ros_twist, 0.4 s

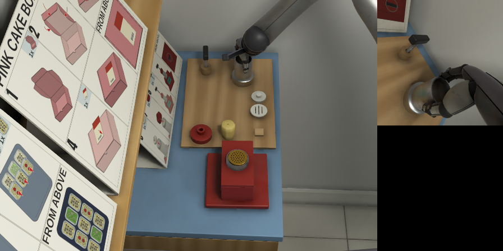R 426 -456 78, 0 0 -100, 10 -100 0, 45, tips 13 10 105, 20 68 105, 5 68 105, -8 34 54. Base. Camera 615 860 1352, -1 -65 -76, -100 7 -4

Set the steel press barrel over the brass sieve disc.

twist: {linear: {x: 0.000, y: 0.000, z: 0.030}, angular: {x: 0.00, y: 0.00, z: 0.00}}
gripper: {position: 0.030}
thumb: {thumb_x: -0.002, thumb_y: 0.003, thumb_z: 0.000}
index: {index_x: -0.001, index_y: -0.011, index_z: -0.001}
middle: {middle_x: 0.002, middle_y: -0.009, middle_z: -0.003}
ring: {ring_x: 0.000, ring_y: 0.000, ring_z: -0.007}
cmd_vel: {linear: {x: 0.000, y: 0.000}, angular: {z: 0.000}}
